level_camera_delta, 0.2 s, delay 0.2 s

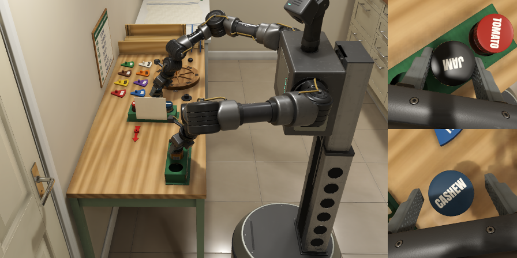R -205 1073 1829, -44 86 27, 52 0 85, 85. L -83 1052 1313, -35 86 38, 73 0 68, 53. Base. Camera 1141, -1 59 81, 100 1 0

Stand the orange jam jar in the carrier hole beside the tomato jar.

R500499499500500500500 L500517499500500500490 B500500500
